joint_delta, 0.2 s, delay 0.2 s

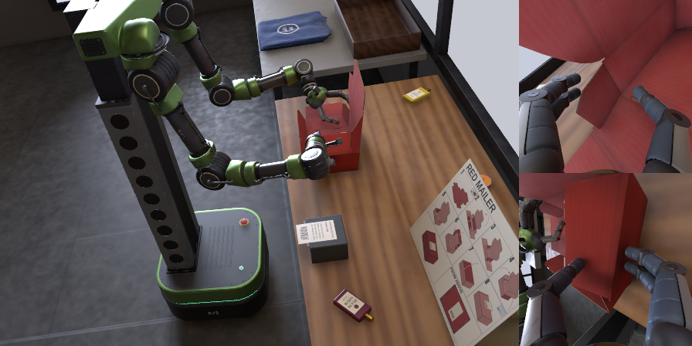R joints 14 10 96 82 -103 84, 554 -132 90, 24 62 -74, 22 -78 -58, 57, tips 0 -39 146, 12 36 146, -12 35 147. L joints 11 7 90 58 -91 -6, 638 138 60, 79 -55 -28, -61 -62 -49, 75, tips 0 49 145, 12 -43 147, -12 -44 147. Torso joints 558. Base. Camera 518 -1466 1235, -11 74 -67, 99 2 -15

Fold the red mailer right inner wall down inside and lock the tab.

R500499499498500499497t500503500i500500500m500500500 L545444631504459611497t500497500i500498500m500500500 B500500500
